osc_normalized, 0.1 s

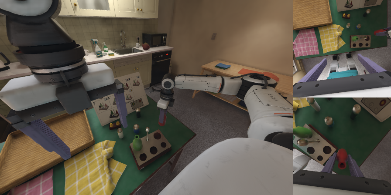R 419 -373 128, 1 0 -100, 45 -89 1, 45. L 326 -32 377, 0 0 -100, 0 -100 0, 128. Base. Head -35 37. Camera 141 -50 603, 65 -46 -60, -58 -81 0

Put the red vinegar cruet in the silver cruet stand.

[-0.058, 0.102, -0.010, 0.000, 0.000, 0.000, 0.41, 0.000, 0.000, 0.000, 0.000, 0.000, 0.000, -1.00, 0.000, 0.000, 0.000, 0.000, 0.000]
